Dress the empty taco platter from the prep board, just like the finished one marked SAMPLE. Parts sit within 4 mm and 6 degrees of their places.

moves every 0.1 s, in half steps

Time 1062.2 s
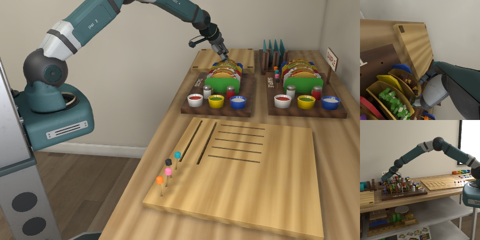C528 R544599575549586484522505597023t515520624i515572625m506543569e454515501

R500488500
R500480498
R499474496
R492474478502502500500t500501500i500501500m500500502
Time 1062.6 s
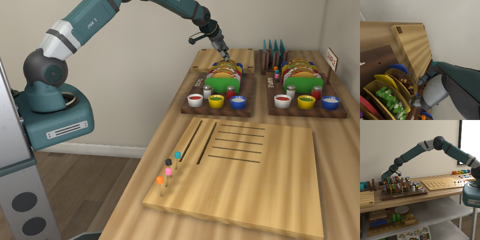C528 R544594575549585484522505597023t515520624i515572625m506543569e453513500

R485478455502506502500m500500504
R478484429502510502500m500500504
R471492412501512504500t500501500m500500503
R468496401503514505500
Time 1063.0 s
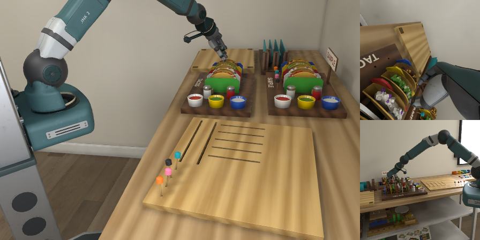C528 R539591561547586483528504596023t515520624i515573625m506543573e448502492

R469498399503516505500
R469500399501516506500
R469500399501516506500
R469500399501518504500
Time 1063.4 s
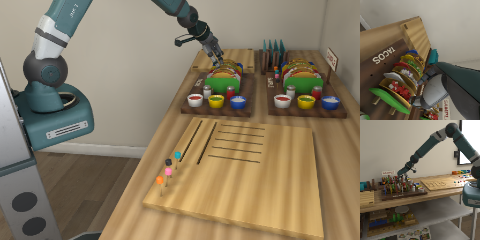C528 R531591539542588479540503592022t515521624i515573625m506543574e441492481

R471500400503518505500
R471500400503520507500
R471500398501520506500
R471498398501520504500
